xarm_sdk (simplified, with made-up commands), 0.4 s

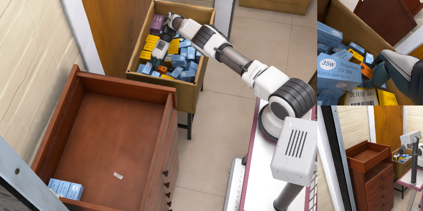R 848 -454 593, 14 22 -97, 25 93 25, 23, tips 15 20 125, 15 73 126, 6 43 74, -10 40 66. Camera 468 647 2175, 18 -48 -86, -97 -25 -6
arm.set_servo_cartesian([847.8, -453.9, 592.9, 165.5, 4.1, 163.8])
arm.set_gripper_position(200)
arm.move_thumb(15.4, 20.5, 124.6)
arm.move_index(15.3, 72.8, 125.5)
arm.move_middle(6.2, 43.5, 74.3)
arm.move_ring(-10.2, 40.1, 66.0)

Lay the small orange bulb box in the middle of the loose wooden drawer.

arm.set_servo_cartesian([847.9, -454.0, 592.9, 165.6, 4.1, 163.9])
arm.set_gripper_position(118)
arm.move_thumb(15.4, 27.5, 124.6)
arm.move_index(15.4, 67.8, 125.5)
arm.move_middle(6.4, 43.5, 74.0)
arm.move_ring(-10.2, 40.1, 66.1)
